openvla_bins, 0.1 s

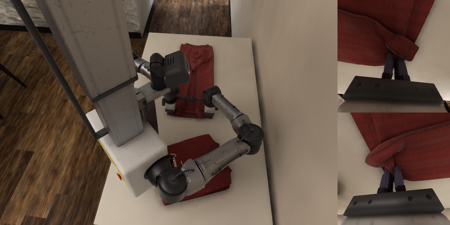R 227 6 1321, 3 58 82, 13 -81 57, 9. L 14 -12 1340, 3 58 82, -14 81 -57, 9. Base. Camera 1905, -3 -58 -82

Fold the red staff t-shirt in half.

128 127 128 128 128 128 19 128 128 127 128 128 128 18 128 128 128
